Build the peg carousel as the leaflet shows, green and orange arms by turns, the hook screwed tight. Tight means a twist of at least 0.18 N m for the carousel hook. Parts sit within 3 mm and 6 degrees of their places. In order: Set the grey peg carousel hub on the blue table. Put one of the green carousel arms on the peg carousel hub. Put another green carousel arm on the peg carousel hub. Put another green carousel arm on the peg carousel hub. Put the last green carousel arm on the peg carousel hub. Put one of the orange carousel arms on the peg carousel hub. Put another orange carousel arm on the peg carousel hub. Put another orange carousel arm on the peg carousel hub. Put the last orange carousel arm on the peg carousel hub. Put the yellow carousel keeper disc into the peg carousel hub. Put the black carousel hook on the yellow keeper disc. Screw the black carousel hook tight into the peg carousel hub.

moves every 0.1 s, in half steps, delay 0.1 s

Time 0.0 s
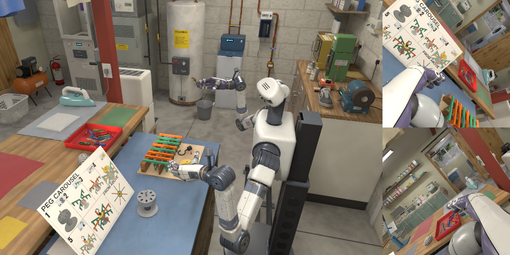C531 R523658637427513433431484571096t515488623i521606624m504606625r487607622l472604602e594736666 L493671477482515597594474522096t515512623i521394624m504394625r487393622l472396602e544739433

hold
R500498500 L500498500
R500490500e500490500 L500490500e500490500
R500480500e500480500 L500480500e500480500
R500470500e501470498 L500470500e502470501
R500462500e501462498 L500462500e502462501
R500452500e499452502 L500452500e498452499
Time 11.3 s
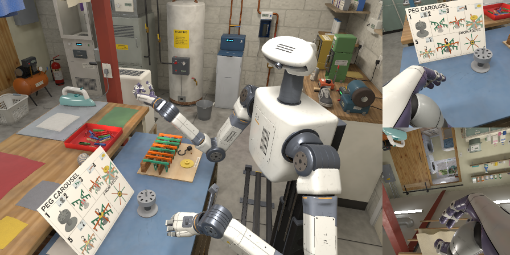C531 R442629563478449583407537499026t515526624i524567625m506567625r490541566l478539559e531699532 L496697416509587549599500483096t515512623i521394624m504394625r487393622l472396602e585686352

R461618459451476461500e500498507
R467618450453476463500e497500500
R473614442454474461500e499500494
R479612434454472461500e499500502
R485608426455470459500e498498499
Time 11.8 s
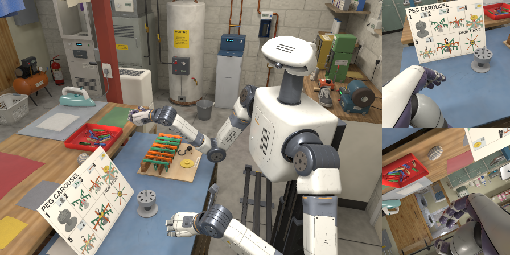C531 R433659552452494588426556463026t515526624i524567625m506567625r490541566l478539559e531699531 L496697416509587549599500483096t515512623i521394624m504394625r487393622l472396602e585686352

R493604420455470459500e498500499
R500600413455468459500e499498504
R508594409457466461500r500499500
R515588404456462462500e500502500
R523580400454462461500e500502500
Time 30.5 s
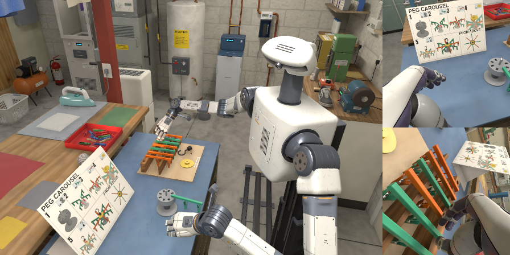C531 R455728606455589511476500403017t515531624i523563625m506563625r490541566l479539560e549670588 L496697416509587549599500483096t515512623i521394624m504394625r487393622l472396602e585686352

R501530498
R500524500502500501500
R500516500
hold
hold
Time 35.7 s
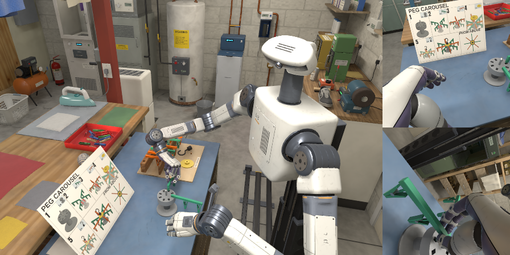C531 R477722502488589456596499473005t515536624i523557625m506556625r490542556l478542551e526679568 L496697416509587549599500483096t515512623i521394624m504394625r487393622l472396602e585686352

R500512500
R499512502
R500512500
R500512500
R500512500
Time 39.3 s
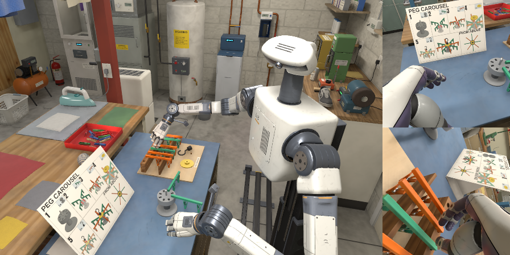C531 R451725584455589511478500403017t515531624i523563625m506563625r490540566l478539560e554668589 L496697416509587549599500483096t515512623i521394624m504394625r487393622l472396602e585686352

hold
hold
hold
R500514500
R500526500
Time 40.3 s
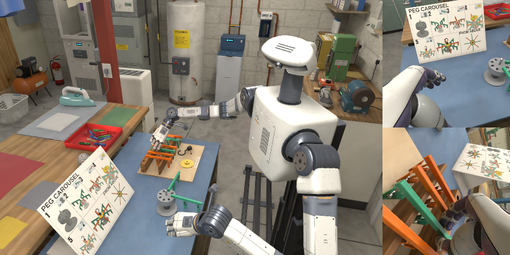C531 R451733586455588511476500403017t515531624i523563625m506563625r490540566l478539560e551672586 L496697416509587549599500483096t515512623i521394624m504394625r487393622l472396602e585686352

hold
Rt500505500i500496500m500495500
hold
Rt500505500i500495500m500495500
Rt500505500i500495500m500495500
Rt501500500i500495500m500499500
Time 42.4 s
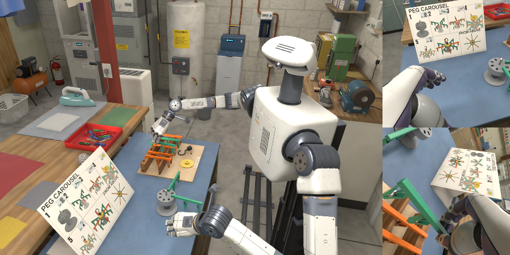C531 R453710568458589514468500405005t515537624i524557625m507557625r490541557l478541552e559661594 L496697416509587549599500483096t515512623i521394624m504394625r487393622l472396602e585686352

R520494356493532492500r499501499e482524484
R519494357492536491500e473558462
R519494354492544491500e466594435
R518494356493550492500e458614406
R516494355496558492500e446624375
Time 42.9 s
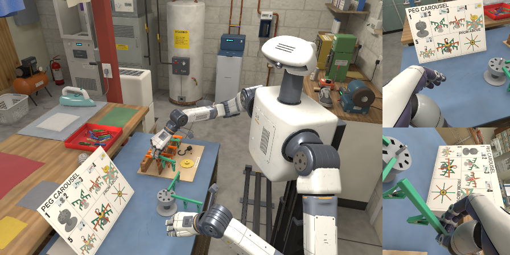C531 R459708530469593520440498420005t515537624i524557625m507557625r490542556l478542551e554670588 L496697416509587549599500483096t515512623i521394624m504394625r487393622l472396602e585686352

R515494356498566493500
R514494361499572494500
R514494368504574495500
R512494380506576495500
R511498388511576496500
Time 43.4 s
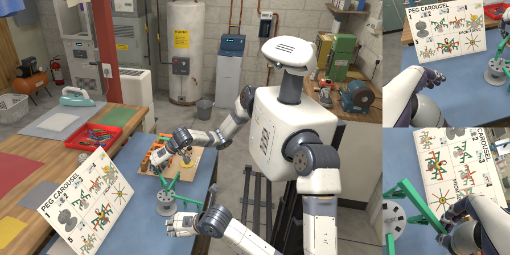C531 R462707501486594530409500459005t515537624i524557625m507557625r490542556l478542551e540696553 L496697416509587549599500483096t515512623i521394624m504394625r487393622l472396602e585686352

R510506400514576498500
R508518409519572502500
R509534422519562502500e502498354
R509558442516546502500e515500396
R506574465510528500500e520504443
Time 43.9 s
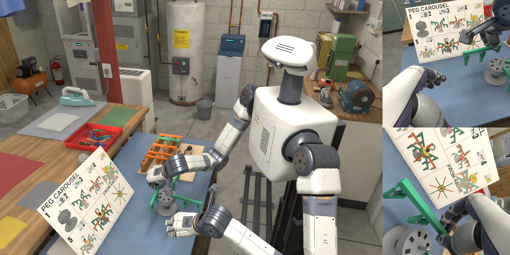C531 R465710476510590542402501522005t515537624i524557625m507557625r490542556l478542551e530699513 L496697416509587549599500483096t515512623i521394624m504394625r487393622l472396602e585686352

R501570488e512504487
R500550500502504501500
R500526503
R502510501500500500500
hold
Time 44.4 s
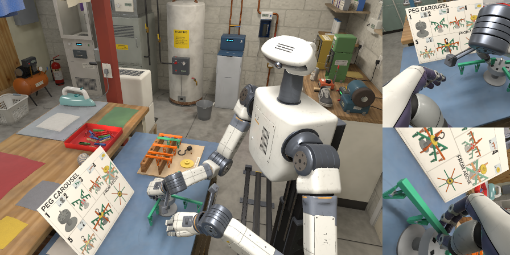C531 R466722473514589544405499530005t515537624i524557625m507557625r490542556l478542551e534700506 L496697416509587549599500483096t515512623i521394624m504394625r487393622l472396602e585686352

hold
hold
R502502501
R506504499500500503500
R506506499
R503508500
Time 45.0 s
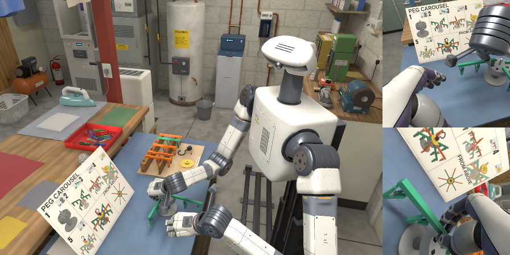C531 R467722473513589544405499530005t515537624i524557625m507557625r490542556l478542551e534700507 L496697416509587549599500483096t515512623i521394624m504394625r487393622l472396602e585686352

R500510500
R500512500
R500512500
R500512500
R500512500
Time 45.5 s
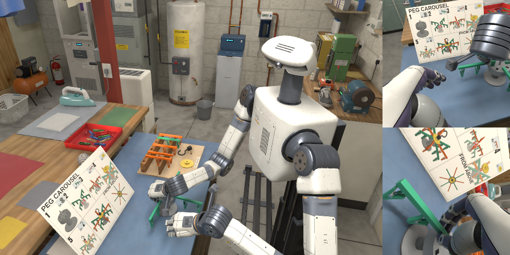C531 R467724473513589545405498530005t515537624i524557625m507557625r490542556l478542551e535701507 L496697416509587549599500483096t515512623i521394624m504394625r487393622l472396602e585686352

R500512500
R500512500
R500512500
R500512500
R500512500
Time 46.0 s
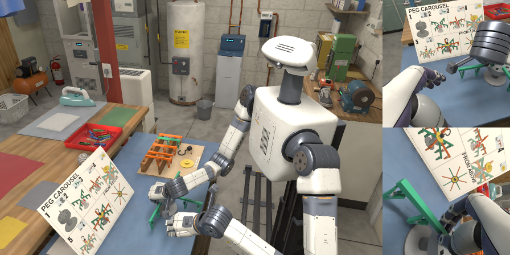C531 R467728473513589545405498530005t515537624i524557625m507557625r490542556l478542551e536701507 L496697416509587549599500483096t515512623i521394624m504394625r487393622l472396602e585686352

hold
R498504499t502513496r500501500
hold
hold
hold
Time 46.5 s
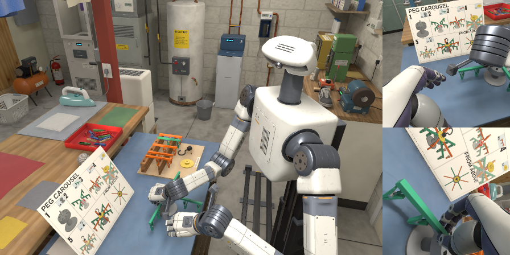C531 R467729473513589545405498530005t515537624i524557625m507557625r490543556l478542551e536701507 L497697416509587549599500483096t515512623i521394624m504394625r487393622l472396602e585686352

R500500500t501508498i499496499m499496499
Rt500501500i500499500m500499500
R500498500t500498500i500502500m500502500
R500494500t500496500i500504500m500504500
R500474500t500495500i500506500m500506500r500499501l500499501
R501454506t500496500i500504500m500505500r500500503
R497434530499504502500m500502500r500499504l501498505
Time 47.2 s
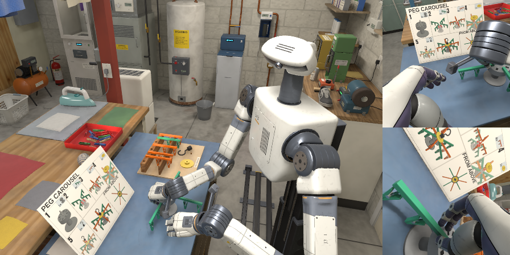C531 R467726473513589545405498530016t515531625i524562626m507562626r490542557l478541551e536701507 L496697416509587549599500483096t515512623i521394624m504394625r487393622l472396602e585686352

R495430564498510506500r500498507l501499504
R491450603497518510500l501498504e497506565
R490478630496522512500r500499505l500500504e512510584
R490498647495526514500r500500502e523510592
R490502647495528514500r500500502l500500502e530506587
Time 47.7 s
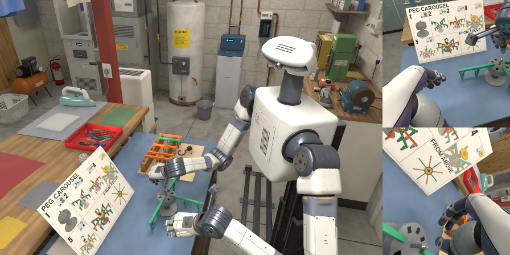C531 R465715493512591541409493541018t515530625i524563625m506563626r490540565l478539558e535702517 L496697416509587549599500483096t515512623i521394624m504394625r487393622l472396602e585686352

R490504647494530515500e539506571
R488504646494532515500e546508549
R488506646494534515500e546510532
R490506644494536515500e540508517
R491506646492538517500e529504522
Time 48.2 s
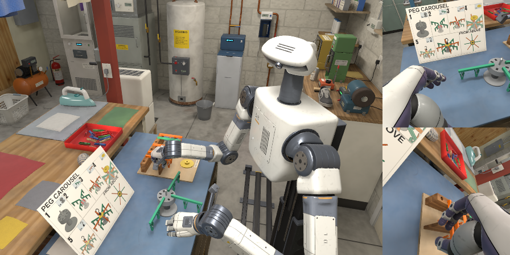C531 R463716525510594533422487561018t515530625i524563625m506563626r490540566l478539559e545704533 L496697416508587549599500483096t515512623i521394624m504394625r487393622l472396602e585686352

R490506647492540517500
R490504647491542516500
R490504647491544516500
R488504646489546514500
R488504646489550514500e468482529
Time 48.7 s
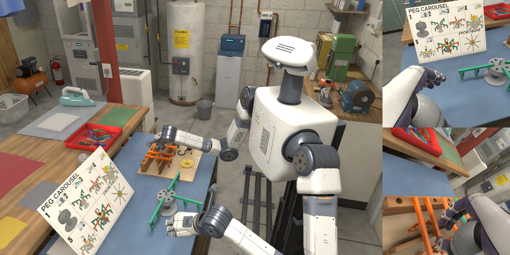C531 R461717563507597522452484586018t515530625i524563625m506563626r490540566l478539559e548703539 L496697416508587549599500483096t515512623i521394624m504394625r487393622l472396602e585686352

R490504647488554513500e456478532
R490504647488556513500e446472532
R489506649485558514500e433464533
R488508646484558511500
R490522627484554508500
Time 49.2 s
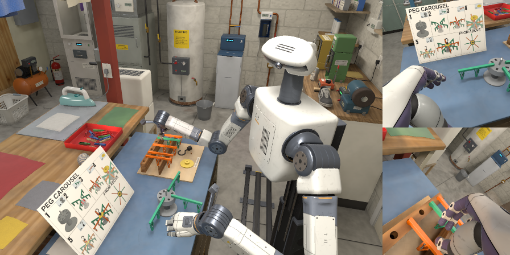C531 R458719598503600508497492600018t515530625i524563625m506563626r490540566l478539559e537697546 L496697416508587549599500483096t515512623i521394624m504394625r487393622l472396602e585686352

R493536607486548505500
R495546564492530504500
R498544526
R499530502
hold
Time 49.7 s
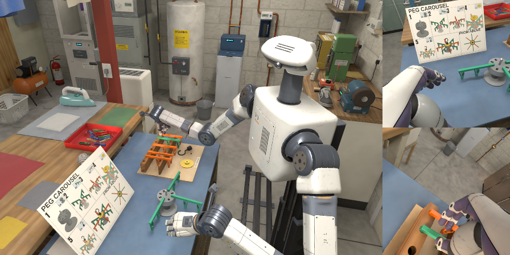C531 R457727616500600499524501597018t515530625i524563625m506563626r490540566l478539559e525688552 L496697416509587549599500483096t515512623i521394624m504394625r487393622l472396602e585686352

hold
hold
hold
R501512498
R501522498
R501530498500502500500
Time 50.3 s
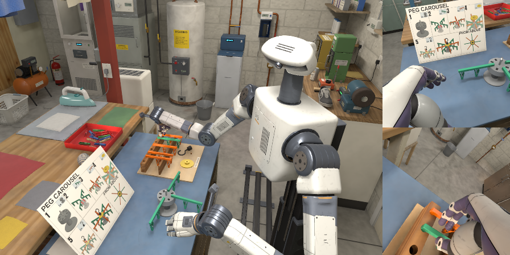C531 R457729615500600500524500597018t515530625i524563625m506563626r490540566l478539559e525689552 L496697416509587549599500483096t515512623i521394624m504394625r487393622l472396602e585686352

R500526500
R500518500
hold
hold
hold
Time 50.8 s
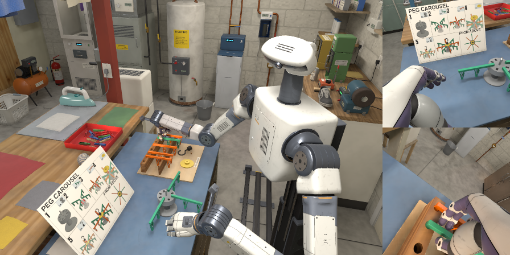C531 R457734615500600500524500597018t515530625i524563625m506563626r490540566l478539559e525689551 L496697416509587549599500483096t515512623i521394624m504394625r487393622l472396602e585686352

Rt500506500i500495500m500494500
hold
Rt500506500i500494500m500494500
Rt500506500i500494500m500494500
Rt500500499i500494500m500499499
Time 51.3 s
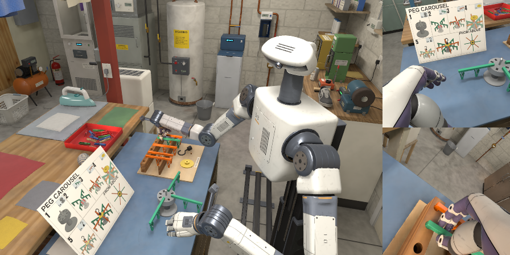C531 R457734615500600500524500597008t515535625i524558626m507558626r490540566l478539559e525689551 L496697416509587549599500483096t515512623i521394624m504394625r487393622l472396602e585686352

Rt500505498i499498499m500497498
Rt501511496i499497498m499495497r500500498l501501499
Rt501516495i499496497m499493497r500500497l501501497
Ri499494498r500500497
Rr500500497l501500497
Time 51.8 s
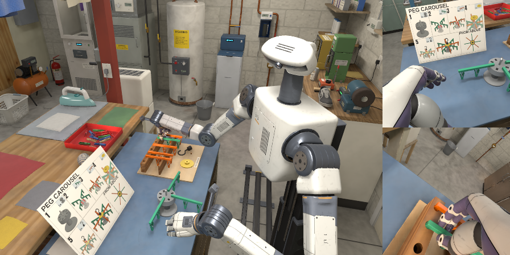C531 R457734615500600500524500597006t515536624i524557625m506556626r490540564l479540557e525689551 L496697416509587549599500483096t515512623i521394624m504394625r487393622l472396602e585686352

R500486500r500500497
R500462500r500500497l500500498
R499430494501496498500
R500406487501490498500r500501497l500500498
R500404463500474500500
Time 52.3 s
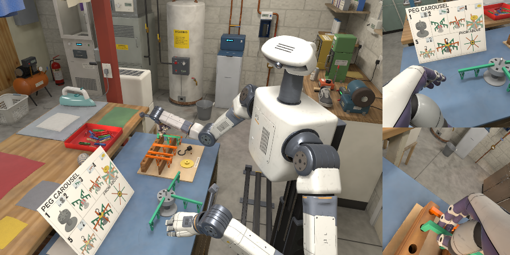C531 R457727615500600500524500597005t515536624i524556626m506557626r490540560l479540554e525689551 L496697416509587549599500483096t515512623i521394624m504394625r487393622l472396602e585686352

R501420431500452500500r500501497l500501498e542526497
R503446402500432500500e562538491
R504466391498422499500e569538491
R501484388498420499500r500501499l500501499
R501494388498420499500
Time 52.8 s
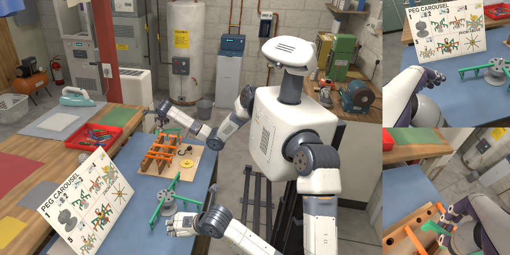C531 R458710596500600501477500597005t515536624i524556626m506556626r490541557l478541552e535695550 L496697416509587549599500483096t515512623i521394624m504394625r487393622l472396602e585686352

R501500388498420499500
R501500388498420499500t502514496r499501499
R502500387500420500500
R502500387499420502500e545506513
R502502390497422500500
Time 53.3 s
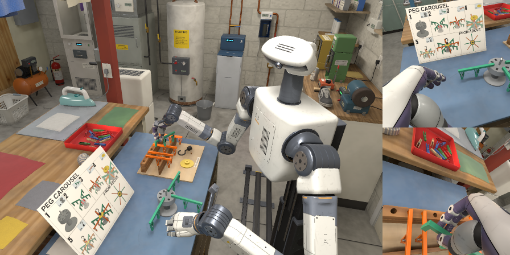C531 R458709569500600501422499563005t515536625i524557626m506557626r490542556l478541551e548700549 L496697416509587549599500483096t515512623i521394624m504394625r487393622l472396602e585686352

R501500391498422499500
R500500390498422499500
R501500388497420500500i498493497r500501500
R501500388497420500500
R501500388497420500500
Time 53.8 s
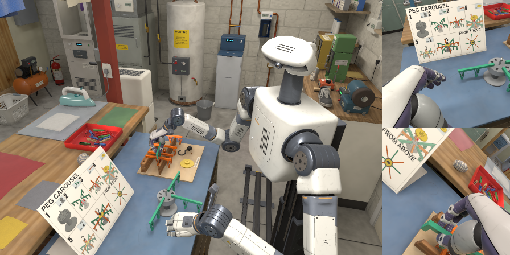C531 R458709543500600501400500503005t515536625i524556625m506557626r490543556l478541551e553699553 L496697416509587549599500483096t515512623i521394624m504394625r487393622l472396602e585686352

R501500388498420499500
R500500390498420499500
R500498390498420499500
R500498390497422500500
R501502388497422500500e438488479
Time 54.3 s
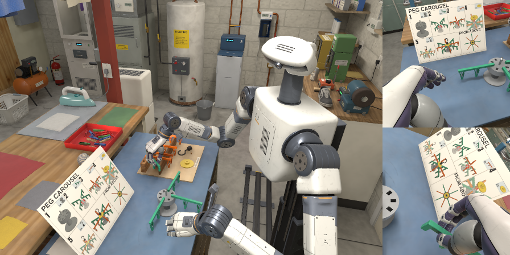C531 R458708519500600501416501446005t515536625i524557625m506557626r490543556l478541551e546696557 L496697416509587549599500483096t515512623i521394624m504394625r487393622l472396602e585686352

R500508390498422499500e434490468
R500526400498428499500
R499552422498444499500
R500566450498464499500
R501562478
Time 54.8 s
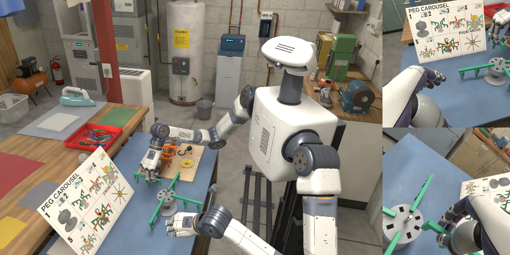C531 R458715494500600501463501407005t515536625i524557625m506557626r490543556l478541551e533694551 L496697416509587549599500483096t515512623i521394624m504394625r487393622l472396602e585686352

R501542496
R502522501
hold
hold
hold
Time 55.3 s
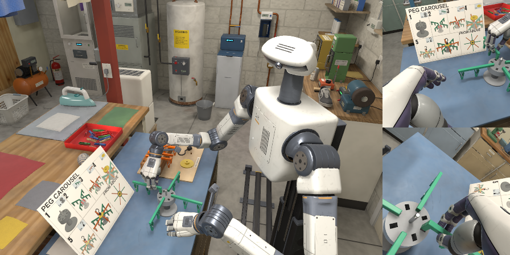C531 R458722492500600500467501406005t515536625i524557625m506557626r490543556l478541551e533695549 L496697416509587549599500483096t515512623i521394624m504394625r487393622l472396602e585686352

R499500502499500504500
R499502502497498508500
R499506502496496509500
R500510500t501514495
R500512500
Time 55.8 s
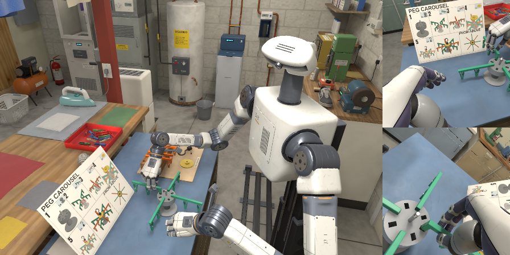C531 R458723492496600499469497405005t515536625i524557625m506557626r490543556l478541551e535695550 L496697416509587549599500483096t515512623i521394624m504394625r487393622l472396602e585686352

R500512500
R500512500
R500512500
R500512500
R500512500
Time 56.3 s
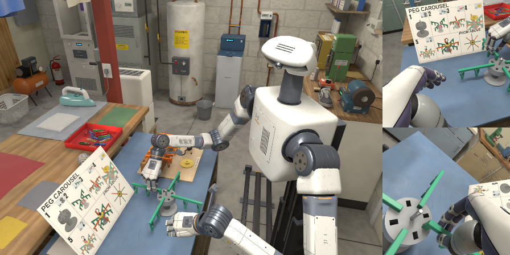C531 R458725492496600498469497405005t515536625i524557625m506557626r490543556l478541551e536696550 L496697416509587549599500483096t515512623i521394624m504394625r487393622l472396602e585686352

R500512500
R500514500
R500514500
R500514500
R500510500
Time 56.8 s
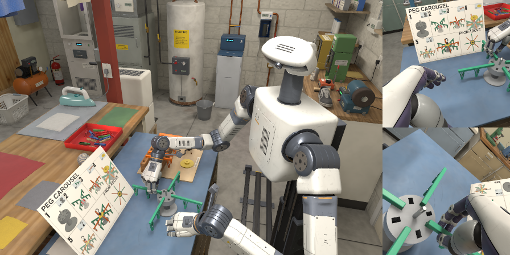C531 R458728492496600498469497405005t515536625i524557625m506557626r490543556l478541551e537696549 L496697416509587549599500483096t515512623i521394624m504394625r487393622l472396602e585686352

hold
R500500500
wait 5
R500500500t500511497i499495498m500494498
R500498500t500504499i500498499m500498499
Rt500499500i500501500m500501500
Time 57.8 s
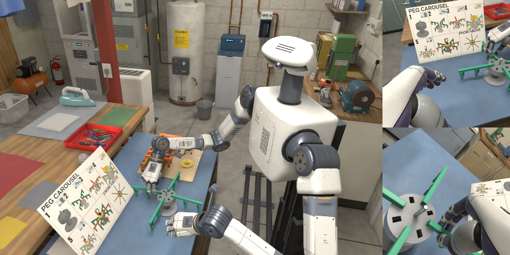C531 R458729492496600498469497405005t515536625i524557625m506557626r490543556l478541551e537696549 L496697416509587549599500483096t515512623i521394624m504394625r487393622l472396602e585686352

R500492500t500497500i500503500m500503500
R499474502500502500500t500495500i500505500m500505500
R498456509500508500500t500495499i500506500m500506499r500500503l501498502
R497454540500534500500t500497499i500503500m500504499r500498506l501498505
R497464575498562499500t500499500r500499503l500499504
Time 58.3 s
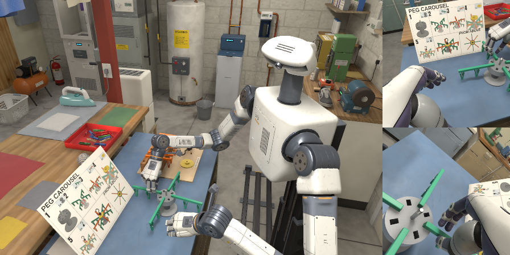C531 R458725492496600498467497406016t515531625i524562625m506562626r490543557l478541551e536696550 L496697416509587549599500483096t515512623i521394624m504394625r487393622l472396602e585686352

R496482599497582498500r500498505l500499503e570516520
R495496606497588498500r500499504l500500502e572520504
R494504608497592498500m500499500r500499504e568522489
R493506607497592498500l501500502e558522479
R493508607498592499500r500500502e545522466
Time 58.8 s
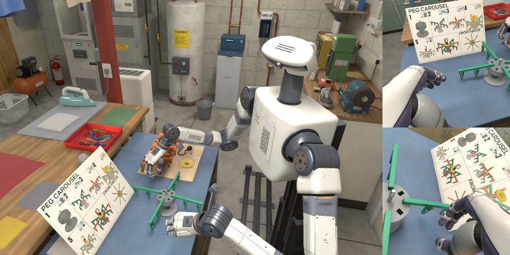C531 R457720512496600499422496437018t515530625i524563625m506564625r490541564l478539557e551699553 L497697416508587549599500483096t515512623i521394624m504394625r487393622l472396602e585686352

R493508607500594497500l500500502
R493508607500594497500l500500502
R493508607500592497500
R492508608500592497500
R492508608500592497500
